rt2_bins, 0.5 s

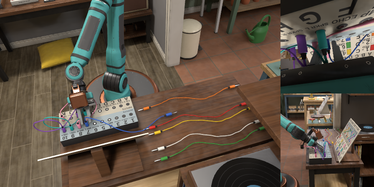R 546 -42 872, 77 26 -59, -31 95 0, 25. Camera 1148 280 1726, -67 -7 -74, -5 100 -6

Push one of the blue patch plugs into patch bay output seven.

0 82 123 169 121 147 108 195
